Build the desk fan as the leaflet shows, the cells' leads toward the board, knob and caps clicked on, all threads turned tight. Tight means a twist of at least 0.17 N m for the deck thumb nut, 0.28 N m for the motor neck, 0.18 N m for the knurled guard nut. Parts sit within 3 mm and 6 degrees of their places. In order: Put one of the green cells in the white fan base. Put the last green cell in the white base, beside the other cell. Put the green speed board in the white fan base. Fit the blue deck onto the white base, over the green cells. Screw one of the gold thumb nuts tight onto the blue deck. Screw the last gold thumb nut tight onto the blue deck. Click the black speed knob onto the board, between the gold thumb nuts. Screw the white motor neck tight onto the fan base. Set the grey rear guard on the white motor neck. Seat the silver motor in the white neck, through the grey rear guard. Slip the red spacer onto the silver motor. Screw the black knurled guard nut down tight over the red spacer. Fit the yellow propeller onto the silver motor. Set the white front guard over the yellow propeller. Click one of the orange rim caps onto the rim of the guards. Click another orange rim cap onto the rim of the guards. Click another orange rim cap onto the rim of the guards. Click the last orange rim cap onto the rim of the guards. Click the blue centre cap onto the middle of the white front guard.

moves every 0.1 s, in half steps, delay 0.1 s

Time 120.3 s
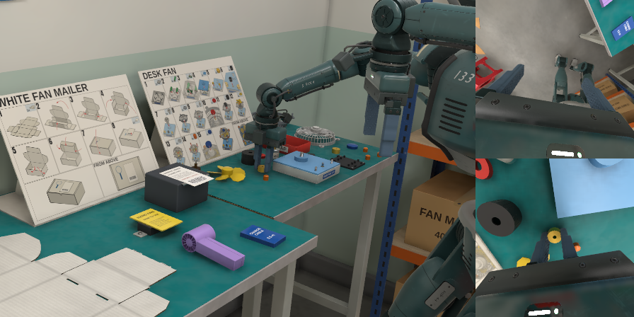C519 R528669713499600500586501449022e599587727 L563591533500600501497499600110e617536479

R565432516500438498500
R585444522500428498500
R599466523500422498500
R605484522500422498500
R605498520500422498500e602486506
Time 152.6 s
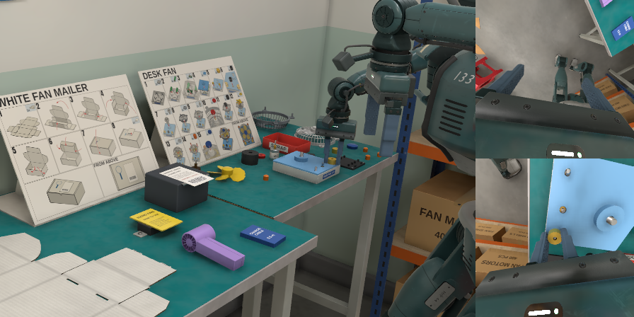C519 R578665721500600500403500525032e646580732 L563591533500600501497499600110e617537480

hold
R500500500
R500484500
R501464504500498500500
R504448520500488500500
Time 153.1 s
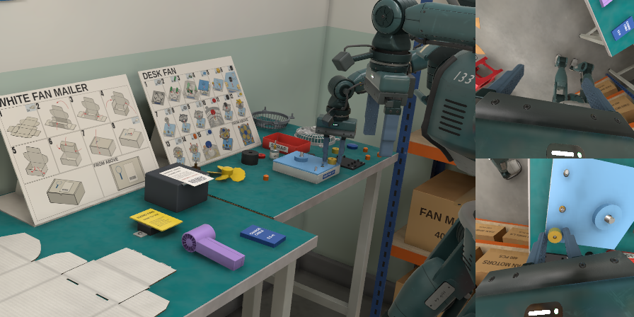C519 R578663721500600500403500525031e647580731 L563591533500600500497500600110e617537480

R509446539500478500508
R518460570500462498500e531502491
R523478595500446498500e525504492
R526498607500442500500e513502495
R526516609500442500500
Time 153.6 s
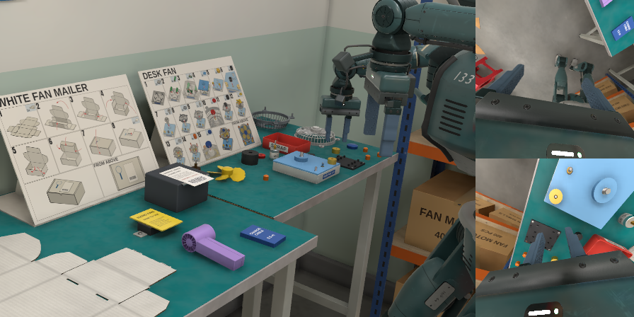C519 R582652739500600500400500491039e654580729 L563591533500600501497499600110e617537480

R523532605500444500500
R520542600500446500500e477506509
R518544588502454500500e472510510
R514540573502464500500e469510509 Le500502498
R510530553502476500500
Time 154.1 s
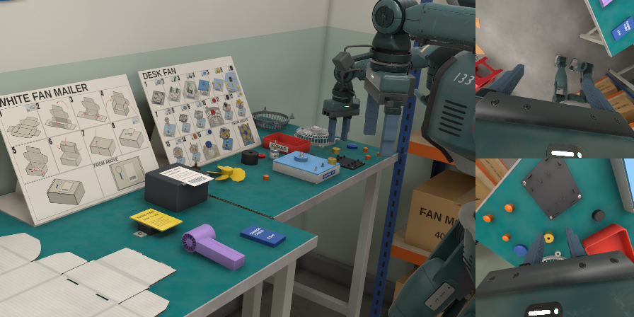C519 R588662766500600500415500447039e650581731 L563591533500600501497499600110e617537480

R504518536502486500500
R502510518500492500500
hold
R500500500
hold
R500502500
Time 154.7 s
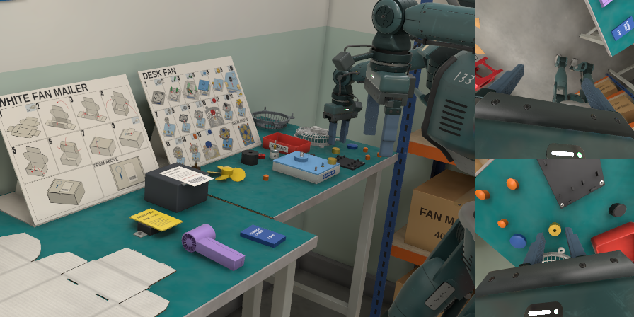C519 R589666772500600500421500439039e645582732 L563591533500600501497499600110e617537479

R500516502
R500530502
R498534500
R498528500
R500516500
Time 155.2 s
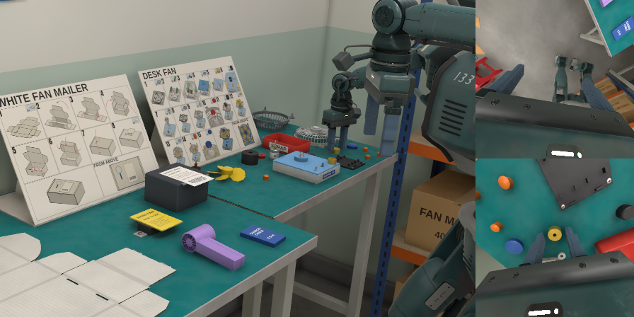C519 R588672772500600500421500439039e643582732 L563591533500600501497499600110e617537479

hold
hold
R500500500502500500461
R500500500
hold
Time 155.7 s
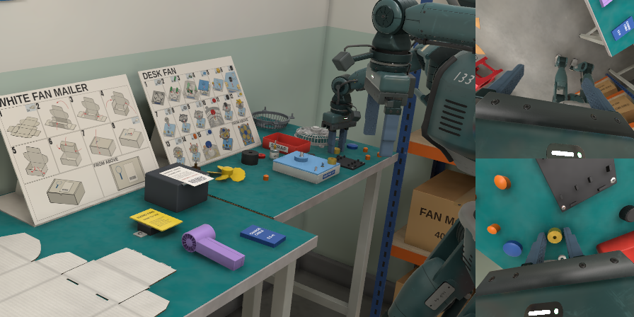C519 R589673772500600501421501439030e642582732 L563591533500600501497499600110e617537479

hold
hold
hold
R500488500
R498474498498496500500
R496456491498474500500
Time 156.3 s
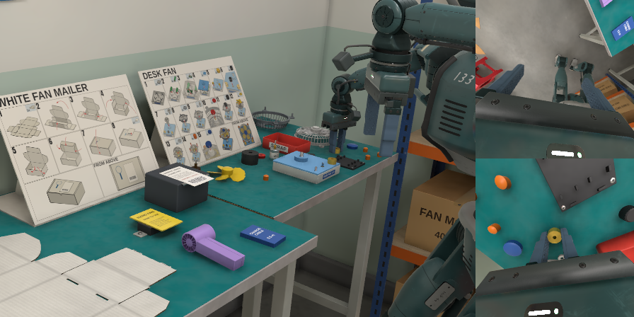C519 R588672772500600501421501439024e642582732 L563591533500600500497500600110e617537479

R491442477500446500500e531500493
R482436455500428500500e537500492
R470438431498420500500e527496494
R462450412498416498500e516496497
R457464399498414498500e504496499
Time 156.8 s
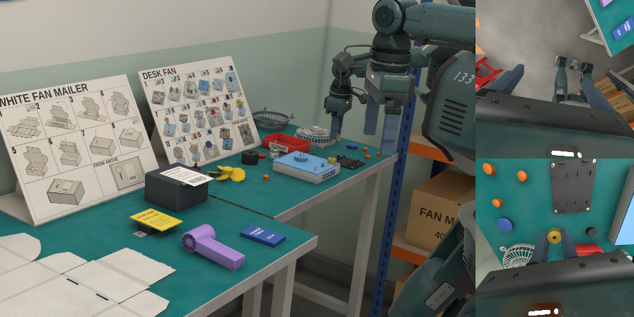C519 R585657763500600501461501408024e650581731 L563591533500600500497500600110e617537479

R458482393498414498500e495496503
R460496392498416500500e484498503
R462508396498416500500e475500508
R466512403498416500500e467500507
R468514413500416498500e461502509
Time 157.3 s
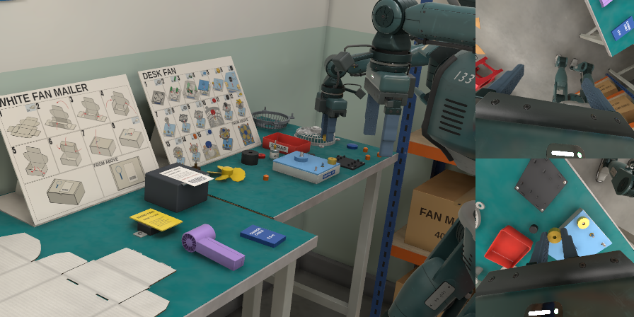C519 R574653734500600501541501409024e647581731 L563591533500600500497500600110e617537479

R470512423500416500500
R474514428498416500500
R477516435498418500500
R484518446498424498500
R488516456500434498500
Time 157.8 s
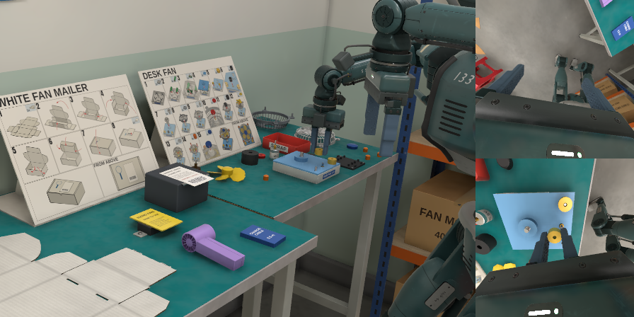C519 R566657711500600500596500473024e634581733 L563591533500600501497499600110e617537479

R491512469500452500500
R496508480500468500500
R498504490498484500500
hold
hold
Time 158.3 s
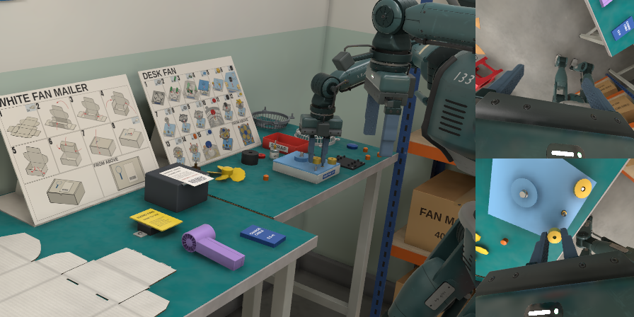C519 R565660705500600500600500506024e630581734 L563591533500600500497499600110e617537479

hold
R500500498
R501502494
R500502492
R500502492
R498502492
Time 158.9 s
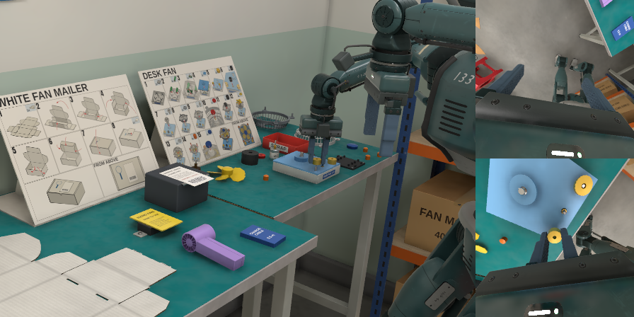C519 R565660704500600500600500506024e630581734 L563591533500600501497499600110e617537479

R498502492
R499504496
R500508498
R500508500
R500508500
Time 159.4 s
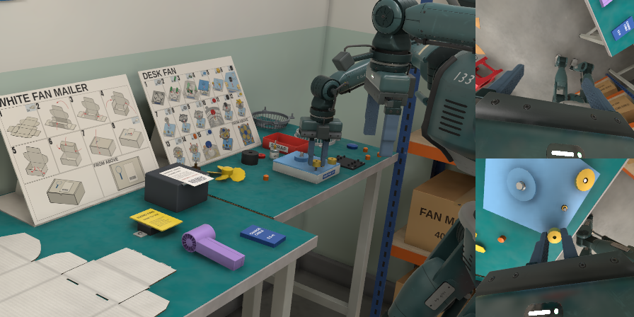C519 R564661703500600500600500506024e628582734 L563591533500600501497499600110e617537479

R500508500
R500508500
R500508500
R500506500
R500506502502500500500
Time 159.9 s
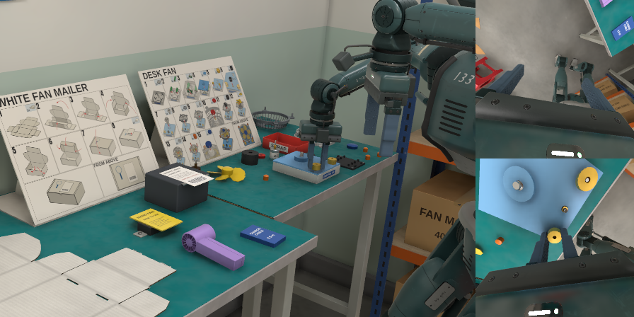C519 R564664702500600500600500506024e628582733 L563591533500600501497499600110e617537479

R500506502
R500500500500500500500
hold
hold
hold
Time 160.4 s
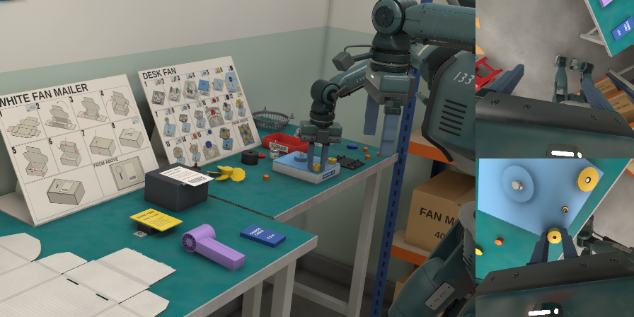C519 R564664702500600500600500506024e628582733 L563591533500600501497499600110e617537479

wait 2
R500500502502548500500
R500500502502596500500
R500500502502612500500
R500500502502614500500
R500500502502616500500
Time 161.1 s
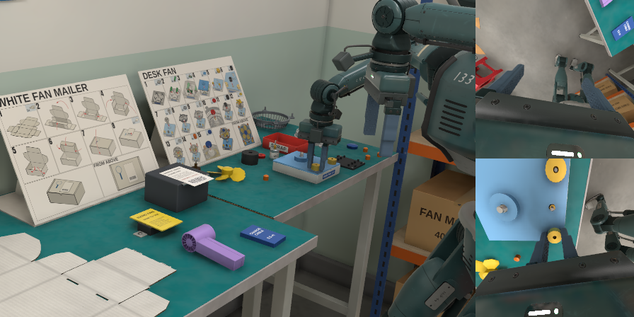C519 R564664702500600500587500452024e627582733 L563591533500600501497499600110e617537479

R500500502502614500500
R500500502502614502500
R500500502502616502500
R500500502502614502500
R500500502502614502500
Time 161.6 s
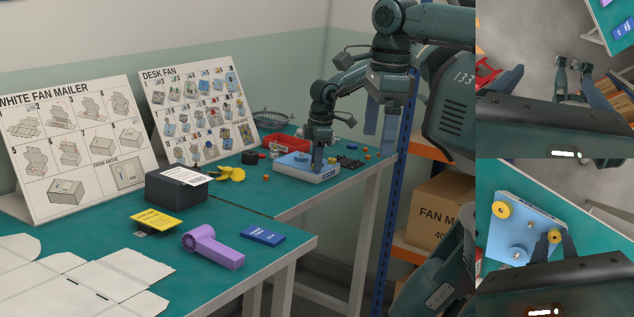C519 R564664703500600500498500400024e627581733 L563591533500600501497499600110e617537479

R500500502502616502500
R500500502502614500500
R500500502502614500500
R500500502502614500500
R500500502502614500500
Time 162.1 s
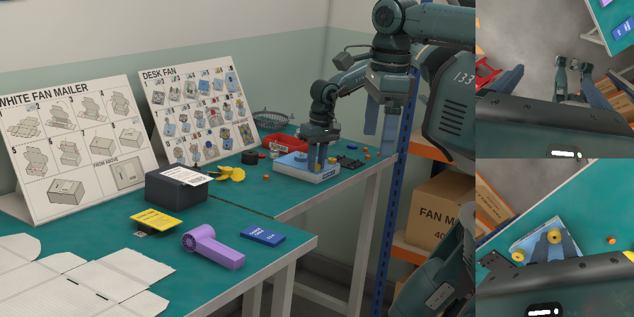C519 R564664703500600500411500455023e627581733 L563591533500600501497499600110e617537479

R500500502502616500500e502508500 Le500500500
R500500502502616500500
R500500502502608500500
R500500502502566500500
R500500502502522500500
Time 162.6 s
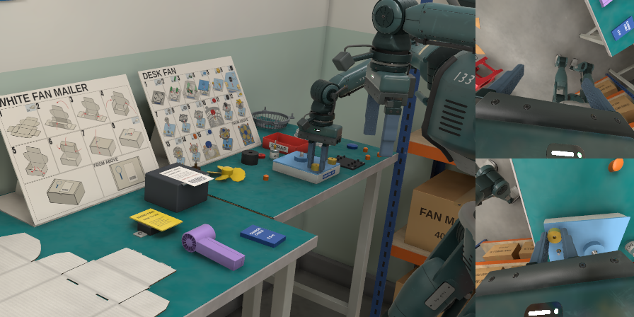C519 R564664703500600500421500561023e628582733 L563591533500600501497499600110e617537479

hold
hold
R500500502502500500510
R500500502502500500507
hold
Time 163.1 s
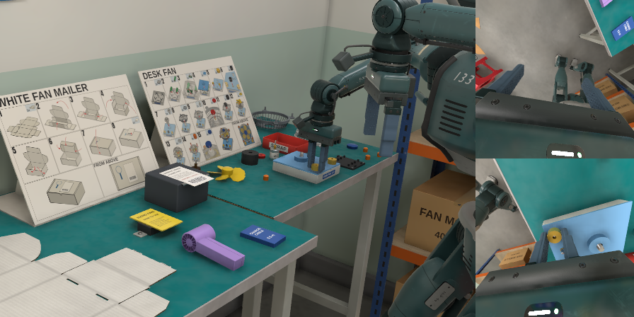C519 R565664703500600500424500565029e628582734 L563591533500600501497499600110e617537479

hold
R500500498500492500500
R500502498498452500500
R500502498498410498500
R500500500500392498500
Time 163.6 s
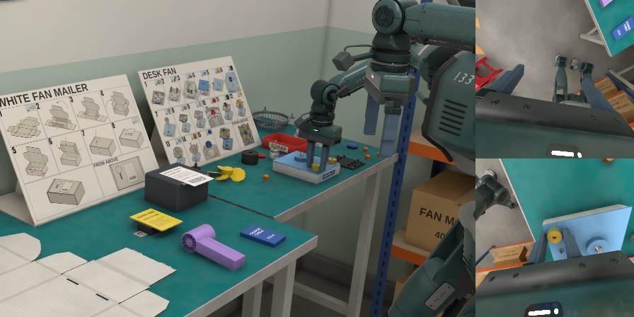C519 R564664703500600500414500552030e628582733 L563591533500600501497499600110e617537479

R500500500500390500500
R500500500500388500500
R500500500500388498500
R500500500498390498500
R500500500498390498500
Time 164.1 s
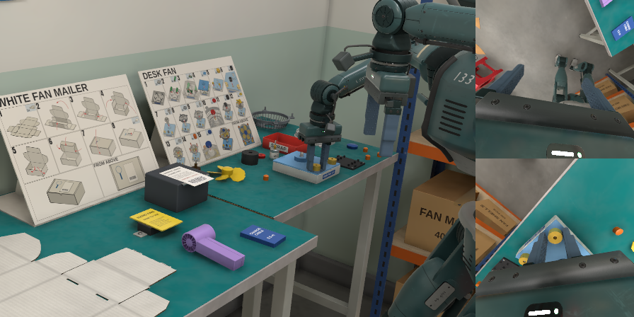C519 R564664703500600501412501452030e627582733 L563591533500600501497499600110e617537479

R500500500500388500500
R500500500500388500500
R500500500498388498500
R498500500498390498500
R500500500500390500500
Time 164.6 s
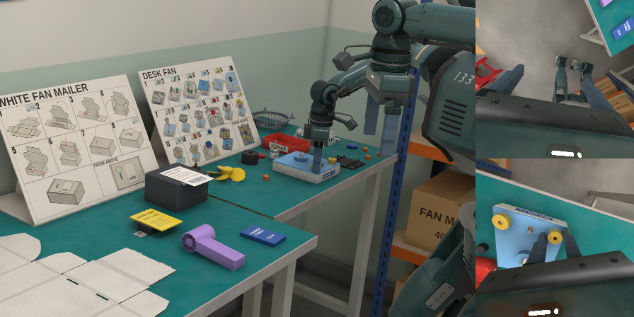C519 R564664703501600500498500400030e627581733 L563591533500600501497499600110e617537479

R500500500500388500500
R500500500498388498500
R500500500498388498500e502506500
R500500500498388500500
R500498500500388500500
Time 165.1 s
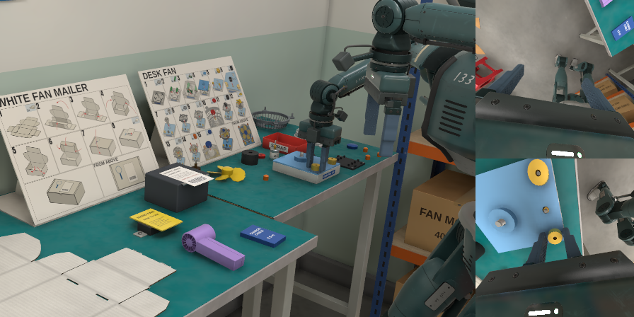C519 R564664703501600500586500449030e627581733 L563591533500600501497499600110e617537479

R500500500500390498500
R500500500500390498500
R500500500500388498500
R502500500498388498500
R500500500498388498500
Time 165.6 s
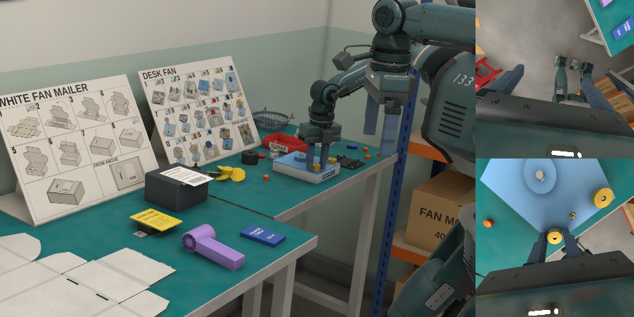C519 R564664703501600501587499550030e627582733 L563591533500600500497499600110e617538480

R500500500500388500500
R500500500500388500500
R500500500500398498469
R500500500500436498500
hold
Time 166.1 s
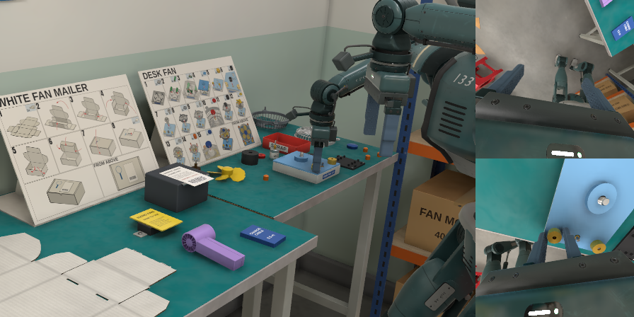C519 R565664703500600501502499600027e627581733 L563591533500600501497499600110e617538480

hold
R500500500500508500500
R500500500500546502500
R500500500500590502500
R498500500500608502500
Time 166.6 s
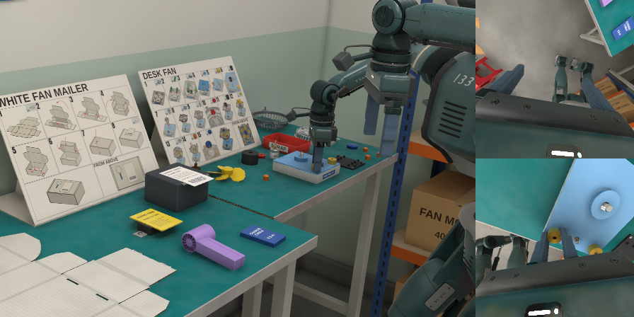C519 R565664703500600500515500599023e627581733 L563591533500600501497499600110e617538480

R498500500500610500500
R500500502502612502500
R500500502502612502500
R500500502502612502500
R500500502502612500500e502508500 Le500500498
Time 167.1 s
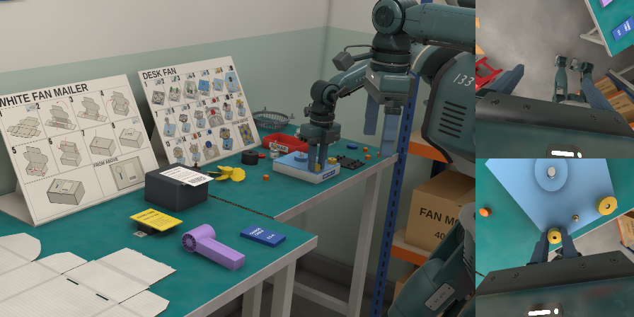C519 R564664702500600500589500545023e627581733 L563591533500600501497499600110e617538480

R500500502500612500500
R500500502502618500500
R500500500502614500500
R500500500502612502500
R500500500502612502500
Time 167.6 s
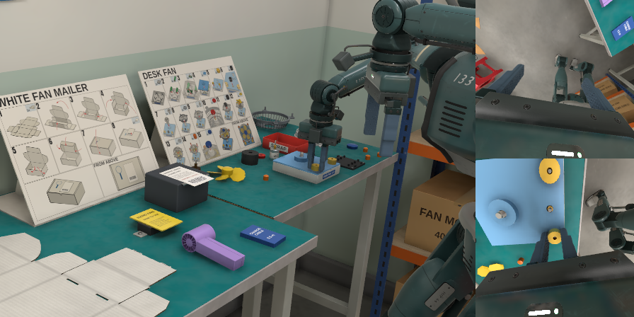C519 R564664703500600500583500444022e627582733 L563591533500600501497499600110e617538479

R500500500502612502500
R500500500502612502500
R500500500502612502500
R498500500502612502500
R498500500502612502500
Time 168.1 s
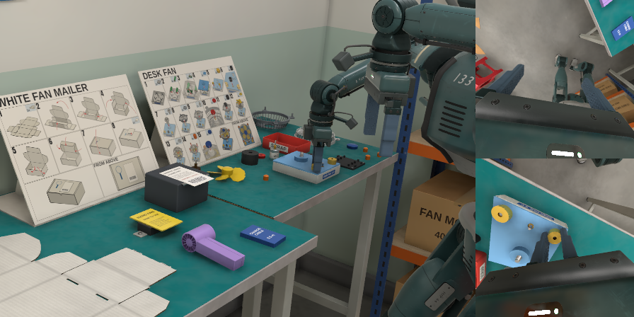C519 R565664703501600500492500400022e627582734 L563591533500600501497499600110e617538479

R498500500502612502500
R500502502504612501500
R500502502504612501500
R500502502502612500500
R500502502502610500500
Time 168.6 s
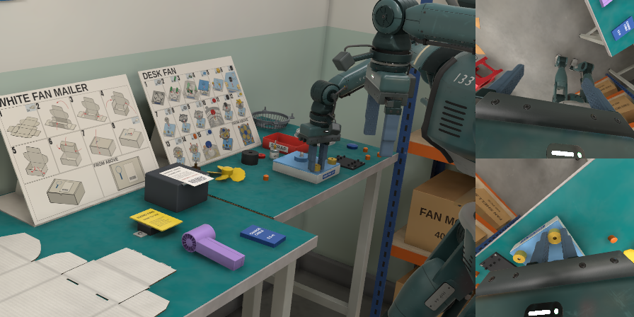C519 R564664702500600500409500458022e627581733 L563591533500600501497499600110e617538479

R500502502502612500500
R500502502502612500500
R500502502502604500500
R500502502502566500500
hold
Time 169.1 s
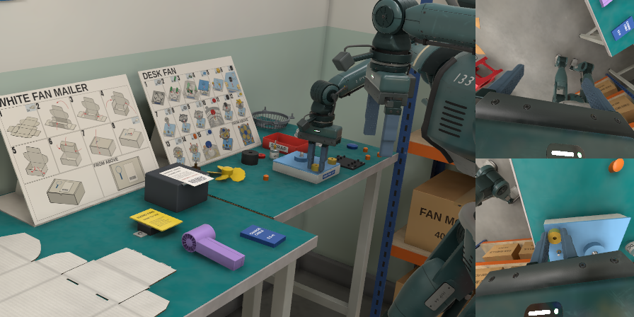C519 R564664702500600500421500561022e627581733 L563591533500600501497499600110e617538479

hold
hold
R500502502502500500510
R500502502502500500509
hold
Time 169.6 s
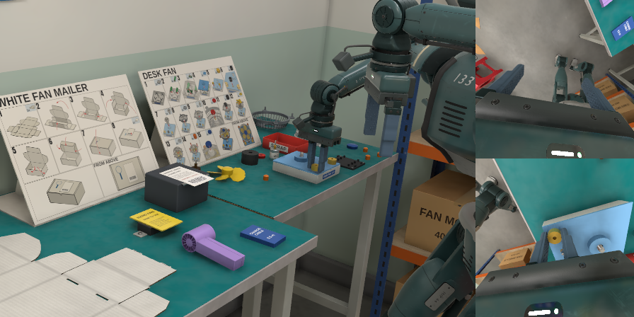C519 R564664703500600500424500565028e627581733 L563591533500600501497499600110e617538479

hold
R500498498500474500500
R500498498500430498500
R500500500500400498500
R500500500498390500500
